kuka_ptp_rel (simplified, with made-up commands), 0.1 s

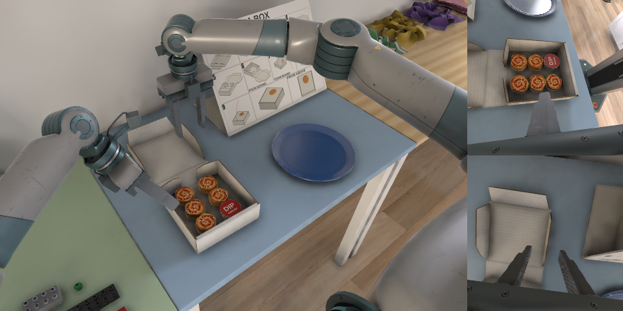R joints 96 0 -96 54 99 -89 51, 726 40 814, -2 0 -100, 4 -100 0, 58. L joints 76 52 -70 106 114 -87 -29, 519 195 821, -26 -49 -84, -95 -4 32, 0. Torso joints 522. Base. Camera 71 332 1421, 59 -39 -71, -54 -84 1

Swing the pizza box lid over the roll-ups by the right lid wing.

R: PTP_REL {A1 -0.98, A2 -0.72, A3 -0.17, A4 -1.96, A5 -0.47, A6 0.59, A7 -1.23}
L: PTP_REL {A1 -0.61, A2 -0.06, A3 -0.01, A4 -0.03, A5 -0.38, A6 0.23, A7 -0.32}
L: GRIP(0.4)
